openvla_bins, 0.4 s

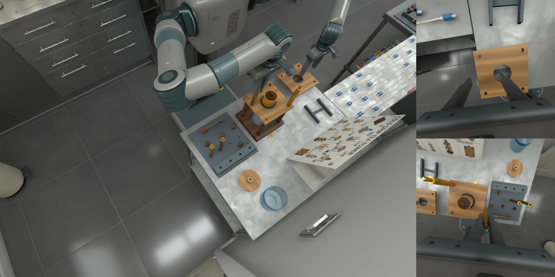R 197 -193 924, -3 39 92, -83 51 -24, 18. L 559 -386 1294, -2 39 92, -83 51 -23, 82. Base. Camera 1901, 2 -39 -92

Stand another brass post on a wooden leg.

172 72 139 128 128 128 18 128 128 128 128 128 128 163 128 128 128
